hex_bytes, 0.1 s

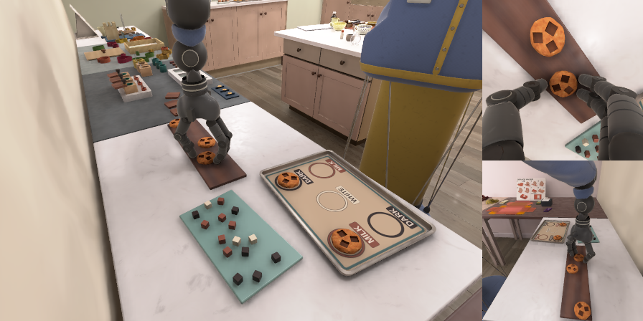R -119 407 619, 1 100 0, 96 -1 -27, 56, tips 0 -40 177, 15 38 178, -15 39 178. Camera 1219, -3 58 82, 100 5 0

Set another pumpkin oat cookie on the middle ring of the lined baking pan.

800800800800800800AF68008228008007DE8008007DE800
